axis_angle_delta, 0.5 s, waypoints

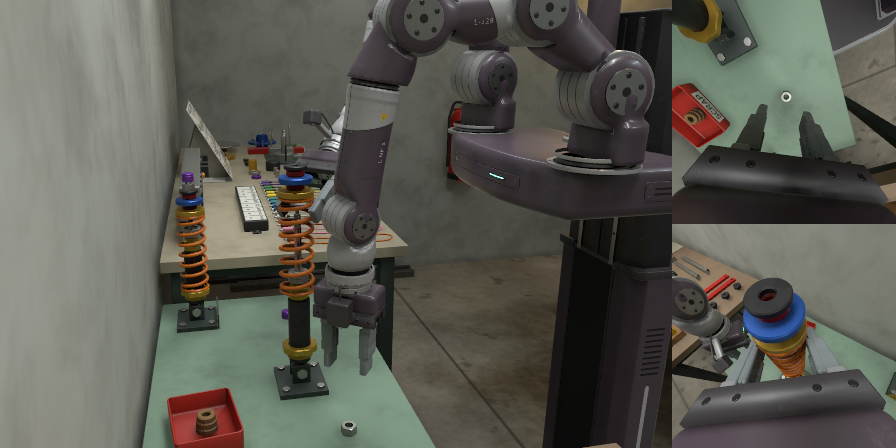R 467 3 1018, 59 59 -55, 71 -71 0, 58. L 422 167 825, 0 -6 -100, -81 58 -3, 46. Base. Camera 616 970 1274, -21 -94 -28, -98 21 0

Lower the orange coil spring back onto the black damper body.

right position: -0.2 -0.1 -6.0; rotation: -0.02 -0.09 -1.00 1.8; gripper: 4.8
left position: 0.0 0.1 -6.5; rotation: 0.62 -0.03 -0.79 5.7
base: 0.0 0.0 0.0
